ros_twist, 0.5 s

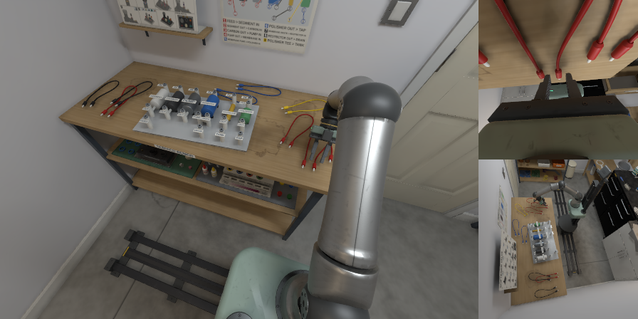R 515 24 834, -64 4 -77, -5 -100 -1, 30. Base. Camera 2 173 1422, 56 19 -80, 32 -95 0

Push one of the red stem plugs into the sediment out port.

twist: {linear: {x: -0.025, y: 0.000, z: -0.030}, angular: {x: 0.00, y: 0.01, z: 0.00}}
gripper: {position: 0.030}
cmd_vel: {linear: {x: 0.000, y: 0.000}, angular: {z: 0.000}}
